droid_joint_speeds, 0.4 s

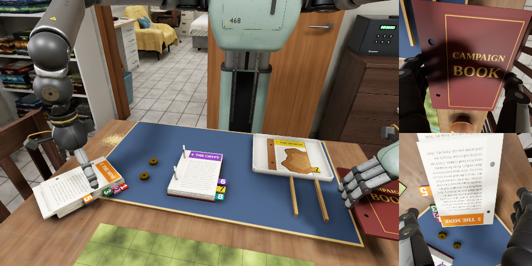R joints 99 49 -123 75 -66 12 -114, 581 -430 78, 0 -1 -100, -62 -78 1, 126, tips 0 -89 136, 23 87 139, 0 87 139, -23 87 139. L joints 103 36 -123 78 -66 17 41, 615 292 120, 0 -4 -100, 4 100 -4, 126, tips 0 79 144, 23 -72 146, 0 -71 146, -23 -71 146. Torso joints 720. Base. Camera 1013 -24 506, -83 -15 -54, -17 99 -1

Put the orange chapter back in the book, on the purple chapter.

[-0.02, -0.02, 0.00, -0.02, 0.01, -0.01, 0.01, 0.00, 0.000, 0.010, 0.007, 0.000, -0.012, 0.008, 0.000, -0.014, 0.008, 0.000, -0.007, 0.005, 0.00, 0.00, 0.00, 0.00, 0.00, 0.00, 0.00, 0.07, 0.000, 0.000, 0.000, 0.000, 0.000, 0.000, 0.000, 0.000, 0.000, 0.000, 0.000, 0.000, 0.000, 0.000, 0.000, 0.000]
